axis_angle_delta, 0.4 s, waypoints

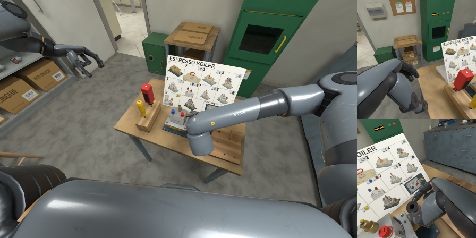R 454 -58 948, 63 43 -65, 42 -89 -18, 13, tips 17 25 124, 25 64 125, 6 45 64, -14 43 56. L 577 434 1114, -10 -49 -87, -98 21 0, 61, tips 17 -8 124, 27 -85 125, 6 -86 124, -13 -40 67. Base. Head 5 56. Camera 121 7 1437, 56 5 -83, 9 -100 0

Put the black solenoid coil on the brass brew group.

right position: 0.0 -0.4 -0.4; rotation: -1.00 -0.04 -0.02 0.5; gripper: 0.0; thumb: 0.4 1.6 -0.4; index: -0.1 -1.6 -0.5; middle: 0.0 0.0 0.0; ring: 0.0 0.0 0.0
left position: 0.0 0.0 0.0; gripper: 6.1; thumb: 0.0 0.0 0.0; index: 0.0 0.0 0.0; ring: 0.0 -0.1 -0.1
base: 0.0 0.0 0.0
